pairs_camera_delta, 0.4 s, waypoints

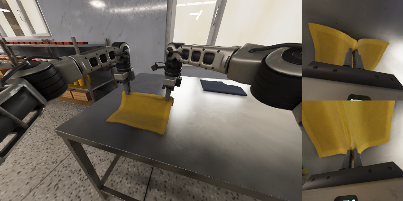R 80 -13 496, -6 81 58, 31 -54 78, 8. L -126 -46 553, 3 83 56, 30 -54 78, 6. Base. Head 10 30. Camera 326, 0 -87 -50

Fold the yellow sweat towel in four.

R: position x=+0 y=-28 z=-18 rotation rx=+2.8 ry=+1.0 rz=-1.0 grip=-2 | L: position x=+0 y=-28 z=-17 rotation rx=+2.7 ry=+0.3 rz=-0.5 grip=+1 | base forward=+0 left=+0 turn_left=+0.0
